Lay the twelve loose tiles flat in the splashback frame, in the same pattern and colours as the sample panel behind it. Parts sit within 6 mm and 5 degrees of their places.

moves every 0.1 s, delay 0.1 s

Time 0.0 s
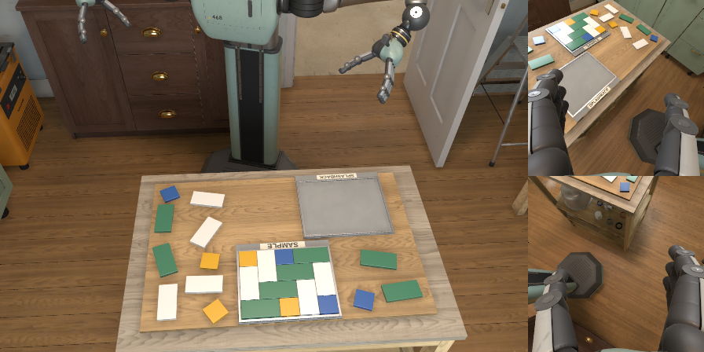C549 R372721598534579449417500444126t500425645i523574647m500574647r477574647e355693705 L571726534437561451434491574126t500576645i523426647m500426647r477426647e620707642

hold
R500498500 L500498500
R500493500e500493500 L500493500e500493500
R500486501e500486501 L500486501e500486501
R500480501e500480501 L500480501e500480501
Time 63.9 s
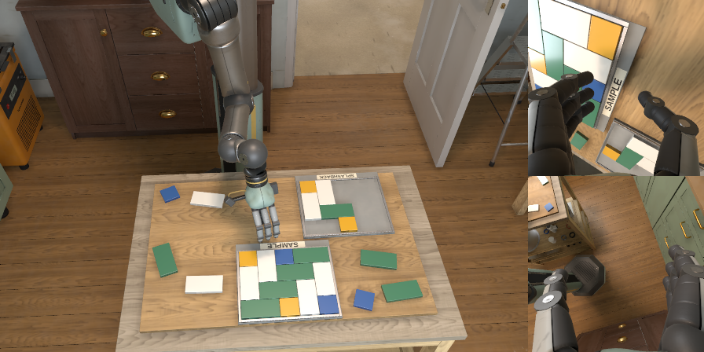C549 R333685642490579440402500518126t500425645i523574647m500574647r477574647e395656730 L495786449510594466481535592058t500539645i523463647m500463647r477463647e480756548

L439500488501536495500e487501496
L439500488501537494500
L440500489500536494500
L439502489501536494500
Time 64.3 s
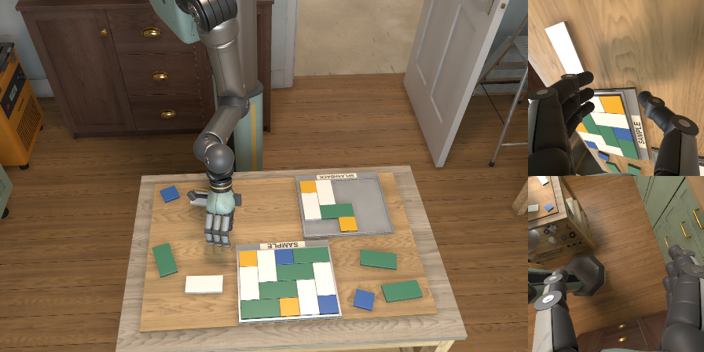C549 R333685642490579440402501518126t500425645i523574647m500574647r477574647e395656730 L468787444500594465535533588058t500539645i523463647m500463647r477463647e476757546

L440504489504536494500
L445508490510534494500
L450512490515530493500
L461513491517523494500
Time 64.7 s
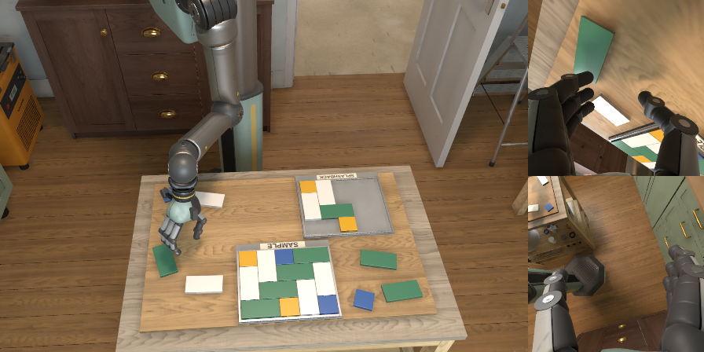C549 R333685642490579440402501518126t500425645i523574647m500574647r477574647e395656730 L441789440493596474579521558058t500539645i523463647m500463647r477463647e471757536

L472513494516517495500
L484510497511510497500
L493506499506505498500
L499503501502502500500
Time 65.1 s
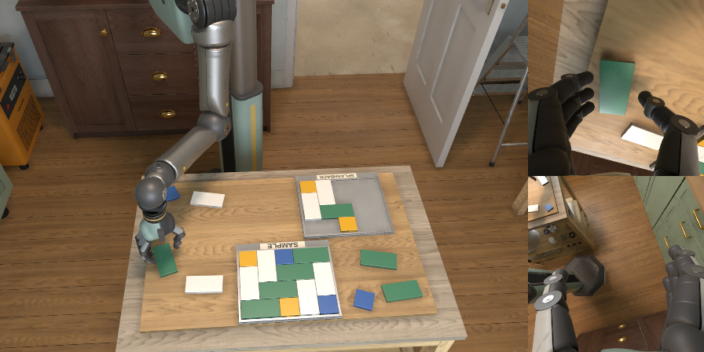C549 R333685641490579440402501518126t500425645i523574647m500574647r477574647e395656730 L427795437498600497593503536058t500539645i523463647m500463647r477463647e462754520

hold
hold
hold
hold
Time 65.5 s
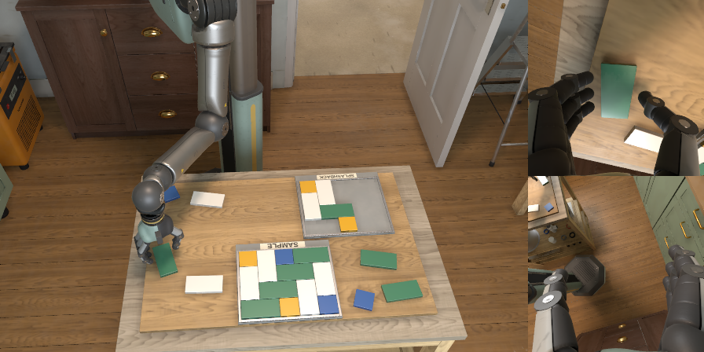C549 R333685642490579440402500518126t500425645i523574647m500574647r477574647e395656730 L426795438498600499594502535058t500539645i523463647m500463647r477463647e461754519

hold
hold
L502499500
hold
hold
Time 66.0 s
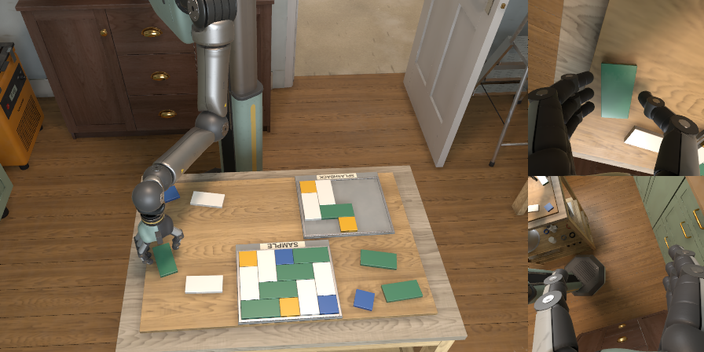C549 R333685641490579440402501518126t500425645i523574647m500574647r477574647e395656730 L426795438498600499594502535058t500539645i523463647m500463647r477463647e461754519

L501507500
L501513501
L501513501
L501510500t500498500i500502500m500502500r500502500
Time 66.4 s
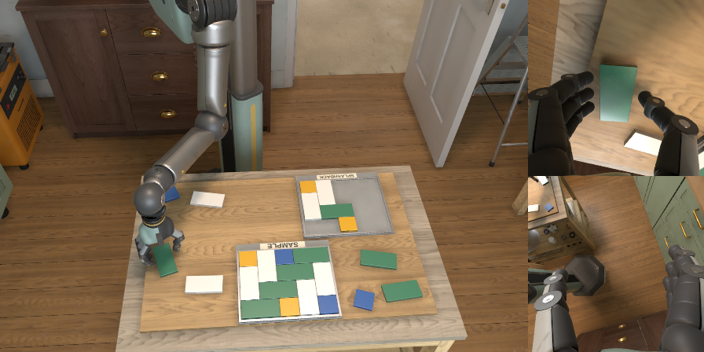C549 R333685641490579440402501518126t500425645i523574647m500574647r477574647e395656730 L427798438498600499594502535058t500539645i523463647m500463647r477463647e461754520

L501506500t500497500i500501500m500501500r500501500
Lt500494499i500503499m500503499r500503499
L502502500t500497500i500503500m500503500r500503500
L501502500t500495500i500505500m500505500r500505500
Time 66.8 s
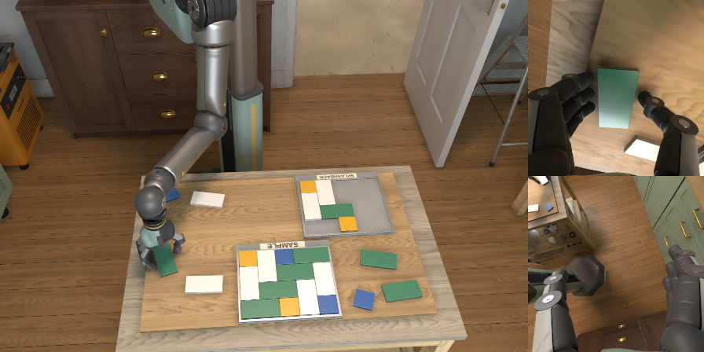C549 R333685642490579440402501518126t500425645i523574647m500574647r477574647e395656730 L427801438498600499594502535056t500538645i523464647m500464647r477464647e460754521

Lt500495500i500505500m500505500r500505500
Li500505500m500505500r500505500
Lt500495500m500504500r500504500
L501502500t500495500
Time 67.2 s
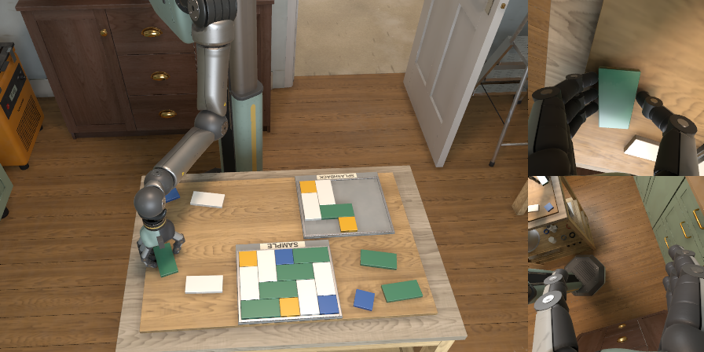C549 R333685642490579440402501518126t500425645i523574647m500574647r477574647e395656730 L427801438498600499594502535049t500536645i523469646m500469646r477469647e461754520

Lt500496500i500501500m500501500r500501500
Lt500491498i500503499m500503499r500503499
Lt500487497i500505499m500505499r500505499
L501497500
L501491500t500487498i500506499m500506499r500506499
L502485500499498501500
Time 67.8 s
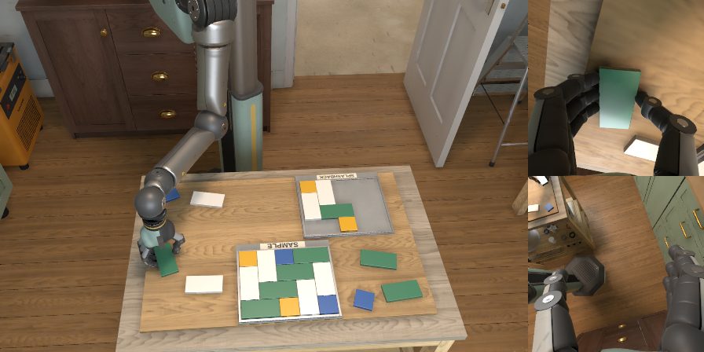C549 R333685641490579440402501518126t500425645i523574647m500574647r477574647e395656730 L427801438498600499594502535045t500534644i523471646m500471646r477471646e461754521

L506481500498495501500i500507499
L517479501492488503500r500507499
L528479502485479506500
L540481504483469509500
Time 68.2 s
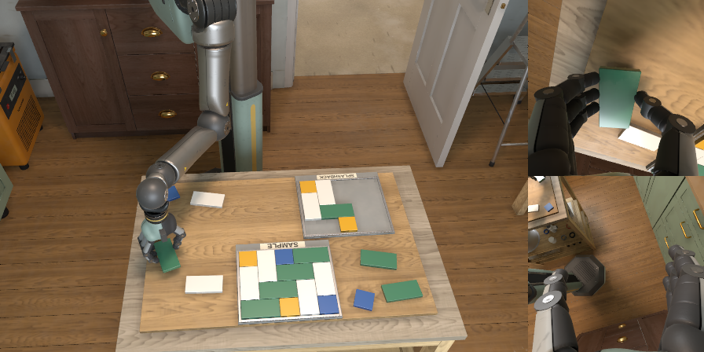C549 R333685641490579440402501518126t500425645i523574647m500574647r477574647e395656730 L430793438496600493590506543045t500534645i523471646m500471646r477471647e464755523

L549484504484462510500
L551490505489460509500
L550495505494460509500e515501520
L551498505497460508500e516499511
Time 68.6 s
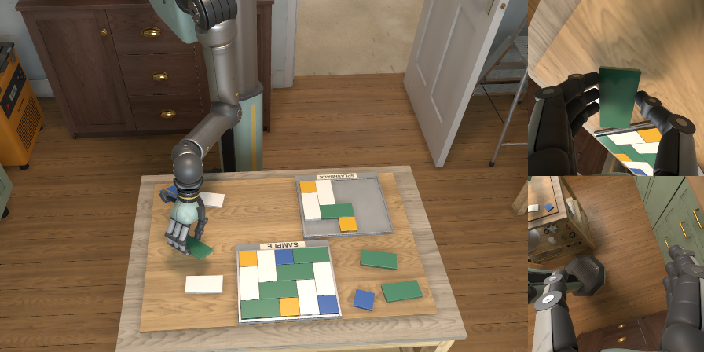C549 R333685642490579440402500518126t500425645i523574647m500574647r477574647e395656730 L450787439493595468553530579045t500534645i523471646m500471646r477471647e471757539

L552500506499460508500e519498506
L551500509500460509500
L551500510500460509500
L550499511499461508500
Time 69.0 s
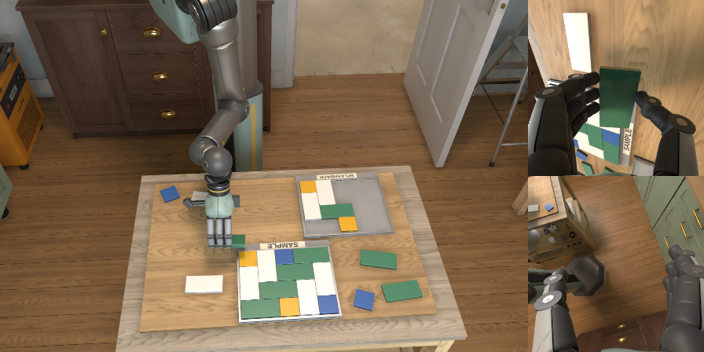C549 R333685641490579440402501518126t500425645i523574647m500574647r477574647e395656730 L472786442501593464494536593045t500534645i523471646m500471646r477471647e477757543

L550499513499460508500
L550500515498460508500
L549500515498460508500
L548500517497460508500
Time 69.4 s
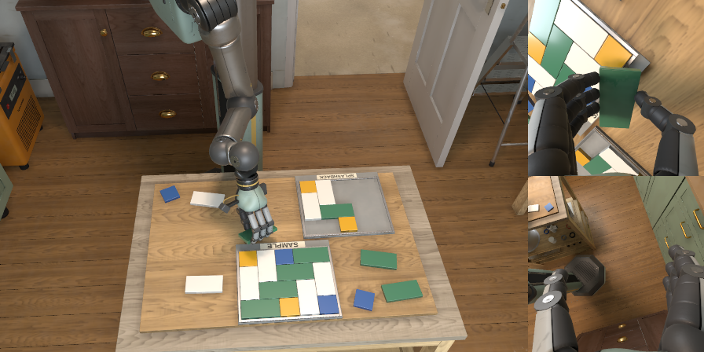C549 R333685641490579440402501518126t500425645i523574647m500574647r477574647e395656730 L494786447510594466437532571045t500534645i523471646m500471646r477471647e484756545

L548500517497460507500
L547500519497460508500e511497505
L548499520496460507500e503499506
L547500522495460507500e501500506
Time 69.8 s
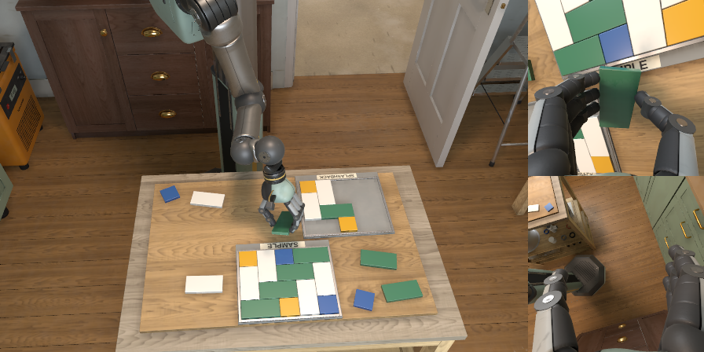C549 R333685641490579440402500518126t500425645i523574647m500574647r477574647e395656730 L515786455517594470405524519045t500534645i523471646m500471646r477471647e489754546

L546500524494460507500e503500504
L544500524494460506500e502499503
L544500525494460506500e503498501
L544500527494461506500e503499500
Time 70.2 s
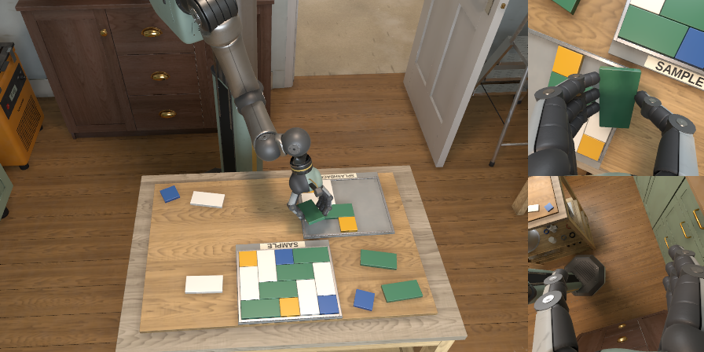C549 R333685642490579440402501518126t500425645i523574647m500574647r477574647e395656730 L536786465524594475410512458045t500534645i523471646m500471646r477471647e489755548

L543499528493460506500e504499499
L541501528495460507500e513496498
L541502529497461509500e522493497
L537507527501465513500e529490495
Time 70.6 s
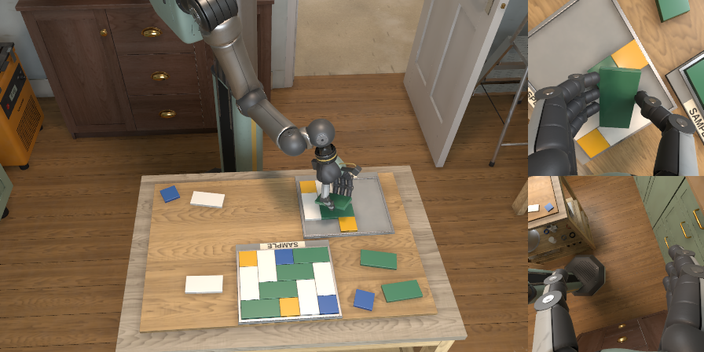C549 R333685642490579440402501518126t500425645i523574647m500574647r477574647e395656730 L555786477527595482450498413045t500534645i523471646m500471646r477471647e491754547

L532511523504469516500
L525513518506475516500
L518512512507483515500
L509509507505491510500
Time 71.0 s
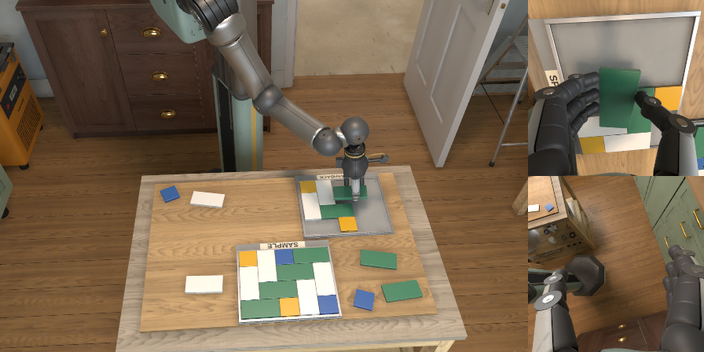C549 R334685642490579440402500518126t500425645i523574647m500574647r477574647e395656730 L569791488510599496496497400045t500534645i523471646m500471646r477471647e505749542

L503505503502496505500
L500502502
hold
hold
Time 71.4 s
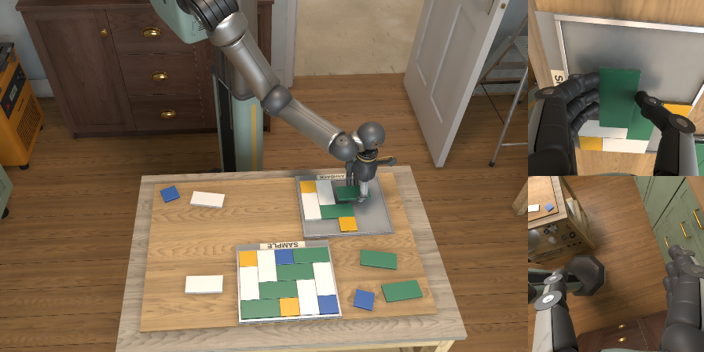C549 R334685641490579440402500518126t500425645i523574647m500574647r477574647e395656730 L572794490500600502505502400045t500534645i523471646m500471646r477471647e509746538

L500500499
L500501499
L500504500
L500508501
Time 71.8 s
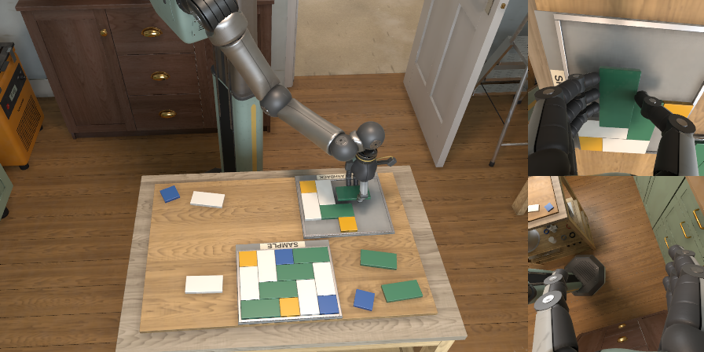C549 R333685642490579440402500518126t500425645i523574647m500574647r477574647e395656730 L572794490500600502505502400045t500534645i523471646m500471646r477471647e509746538

L499507500
L498504499
L497502498
L496502497t500491498i500505499m500505499r500505499
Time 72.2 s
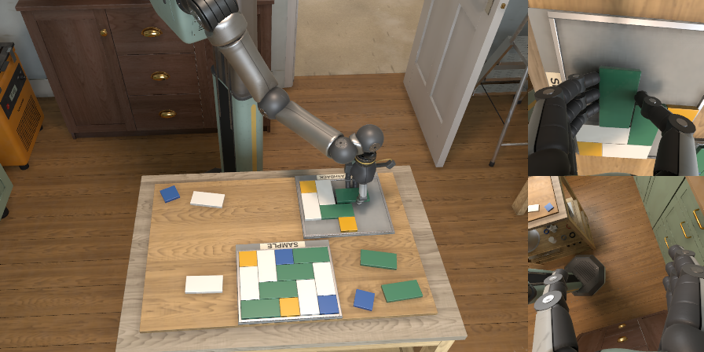C549 R333685641490579440402500518126t500425645i523574647m500574647r477574647e395656730 L571797490500600502505502400045t500534645i523471646m500471646r477471647e507747537

L497503498500499500500t500497500i500502500m500502500r500502500
L498504499t500501500i500499500m500499500r500499500
hold
L500501500t500501500i500499500m500499500r500499500
